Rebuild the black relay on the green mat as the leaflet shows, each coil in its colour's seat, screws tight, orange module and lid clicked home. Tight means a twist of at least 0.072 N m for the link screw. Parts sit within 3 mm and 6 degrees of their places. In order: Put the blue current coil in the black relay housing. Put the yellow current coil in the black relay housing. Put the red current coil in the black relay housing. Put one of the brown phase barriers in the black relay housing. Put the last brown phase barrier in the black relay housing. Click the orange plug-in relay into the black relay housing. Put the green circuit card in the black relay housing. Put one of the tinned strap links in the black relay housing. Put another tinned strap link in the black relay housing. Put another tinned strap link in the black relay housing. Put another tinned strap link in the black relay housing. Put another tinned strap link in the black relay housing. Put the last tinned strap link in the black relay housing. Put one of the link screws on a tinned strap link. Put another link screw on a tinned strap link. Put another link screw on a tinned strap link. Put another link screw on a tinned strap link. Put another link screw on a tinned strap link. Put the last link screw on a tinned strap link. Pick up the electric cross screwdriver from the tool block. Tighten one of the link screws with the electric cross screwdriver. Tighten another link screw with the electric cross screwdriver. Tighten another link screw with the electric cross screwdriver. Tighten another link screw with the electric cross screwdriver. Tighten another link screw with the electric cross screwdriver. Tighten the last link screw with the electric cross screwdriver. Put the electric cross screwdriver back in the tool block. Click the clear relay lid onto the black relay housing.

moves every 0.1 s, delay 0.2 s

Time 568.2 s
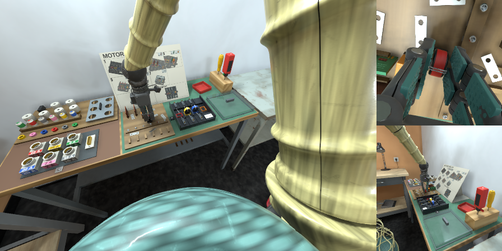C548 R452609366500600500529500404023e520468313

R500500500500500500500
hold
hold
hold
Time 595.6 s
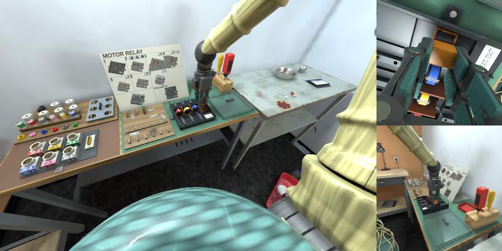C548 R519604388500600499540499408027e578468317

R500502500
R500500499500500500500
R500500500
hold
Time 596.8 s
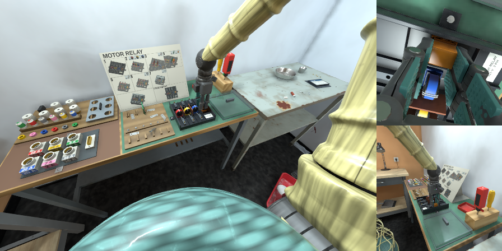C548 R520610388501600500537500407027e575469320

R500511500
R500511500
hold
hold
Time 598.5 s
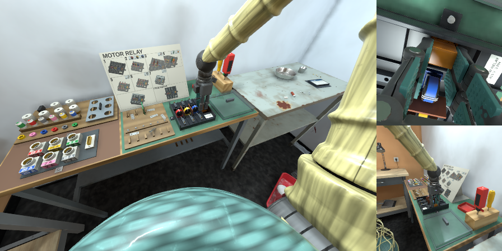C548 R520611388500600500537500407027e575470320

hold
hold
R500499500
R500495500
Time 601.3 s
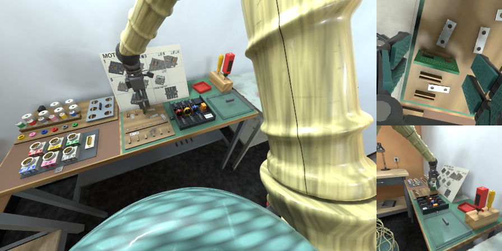C548 R442603387500600499537499407076e521477326

R500510499500500499500
R500512499
R499511500
R500508500
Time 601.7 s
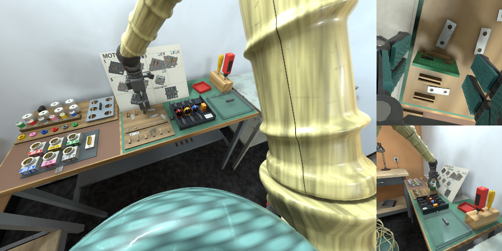C548 R442606386501600499537499407076e519478327

R500504500
R500501499
R500500499501500500460
R500500500501500500460
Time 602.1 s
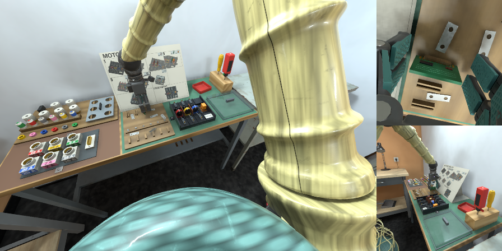C548 R442609387501600499537499407077e518479327

R499500500500500500460
R499500500500500500490
R500500500500500500490
R500500500500500500490
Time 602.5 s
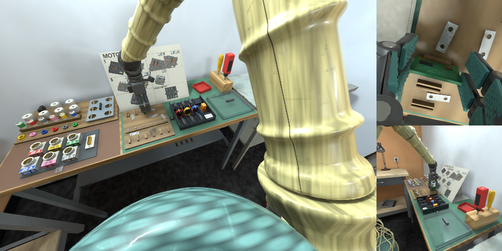C548 R442609387501600500537500407063e518479327

hold
hold
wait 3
R500496499
R500492499
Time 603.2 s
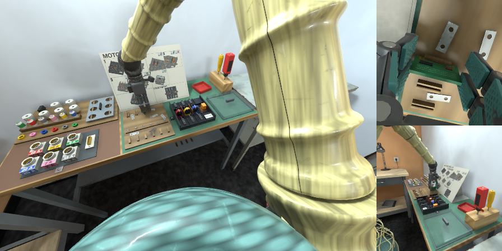C548 R442609387501600500537500407063e518479327

R500487500e507497499
R501483500
R506474501
R514466500
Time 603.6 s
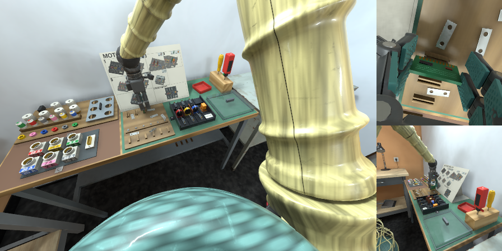C548 R442605386501600500537500407063e519478326

R528465500e532483489
R542472501
R552480502
R555486501e544487490
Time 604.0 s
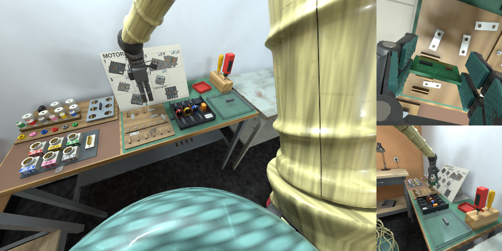C548 R451591387501600501537500407063e528472322

R555492501e543490492
R556496502e542492492
R556499502e540495492
R555502501e539496492
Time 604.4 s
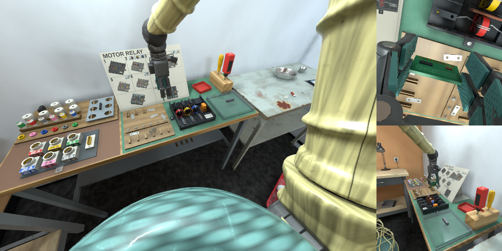C548 R478586387500600500537500407063e552465316

R556505501e538498493
R555509501e536500493
R554516501e534503496
R549522501e528505500
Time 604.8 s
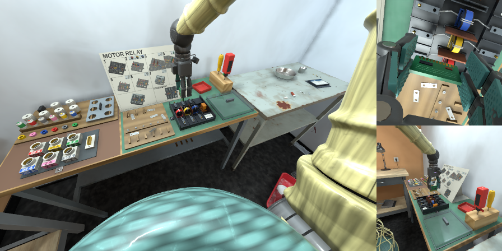C548 R502588388500600500537500407063e569464313

R537528501e518507506
R526531501
R514527501
R505520499
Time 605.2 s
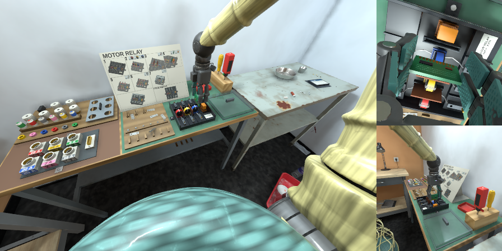C548 R519599388501600500537500407063e578467315

R500509499500500500500
hold
hold
R500500500
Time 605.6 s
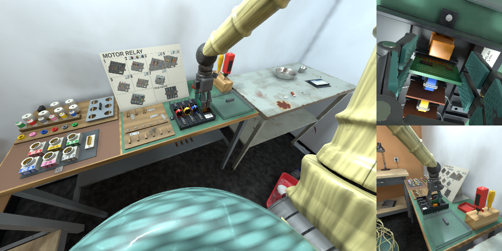C548 R520605388501600500537499407063e577468317

hold
R500502500
R500504500
R500506500
R500507500
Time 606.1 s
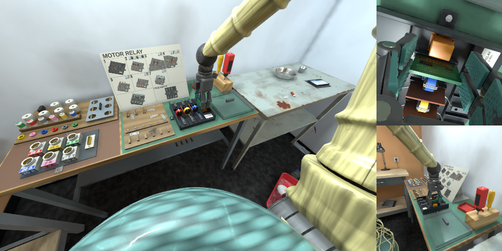C548 R520605388501600500537499407063e577469318

R500507500
R500506500
R500503500
R500501500
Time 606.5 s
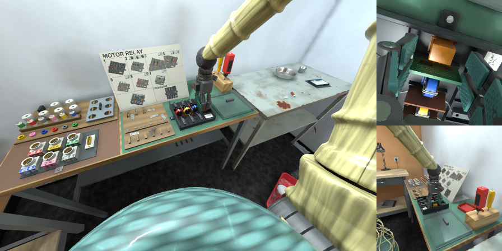C548 R520609388501600500537499407063e576469320

hold
hold
R500501500500500500510
R500501500500500500509
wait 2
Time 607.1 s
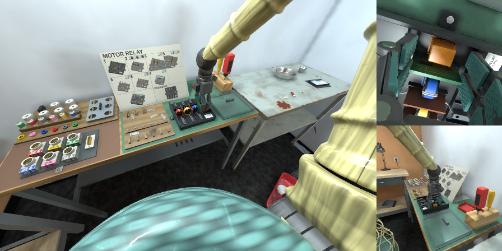C548 R520609388500600500537500407067e576470320

R499494500e504499498
R499485500e507496492
R495479496499499501500e509495490
R487478491498496502500e510497492
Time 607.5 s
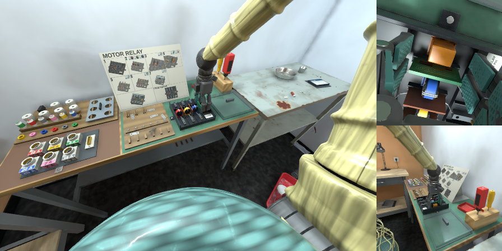C548 R520607388500600500537500407072e578469318

R476483485495493503460e510502500
R466491479492490505460e510509509
R461497475491488506460e507513517
R459499473490487506476
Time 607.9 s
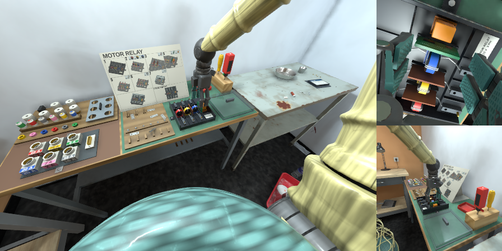C548 R513599384497600495544497410058e581470318

R459500473489486506500
R458501473488486506500e495519526
R458501473488487505500e490520527
R458500472488487504500e485519527
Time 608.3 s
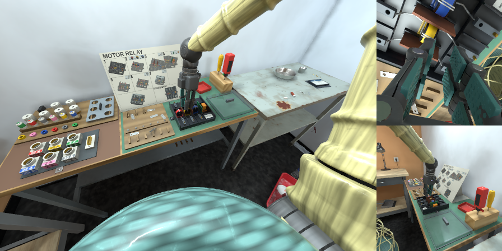C548 R495599372491597479561488422022e580476327

R458500472488487503500e480519526
R458500473488487503500e475520526
R458501473488487502500e471520526
R459502473488487502500
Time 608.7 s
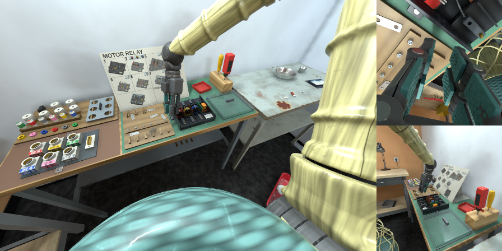C548 R477598361493592461576480438022e571483338

R462505474488488501500
R468508479490490500500
R476511484493493500500
R486512490496496500500e486515512
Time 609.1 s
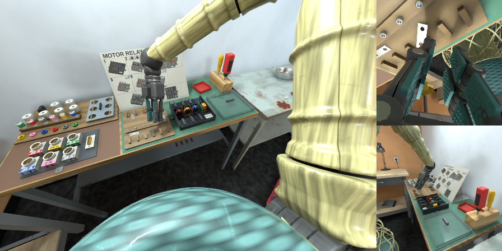C548 R461600349501584445586472458022e556491346

R495509496e495511509
R499505499499500501500e499505504
R499501499
hold
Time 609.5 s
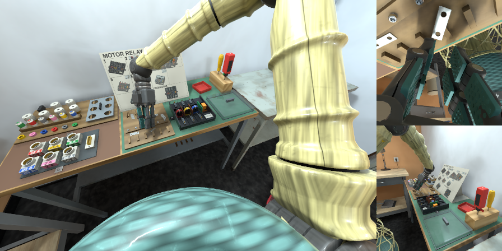C548 R455604346504581441588469464022e552495350

hold
R500508500500499500500
R500516500499498500500
R500516500
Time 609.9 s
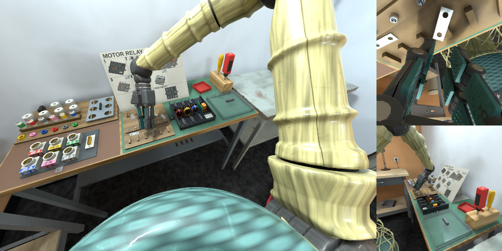C548 R455604346503581441588470464022e551496350

R500510501
R500505500
R500504500
hold
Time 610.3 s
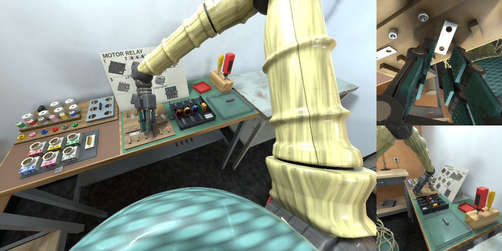C548 R455610346505580440589469466022e550498352

hold
R500500499500500500478
hold
R500500500
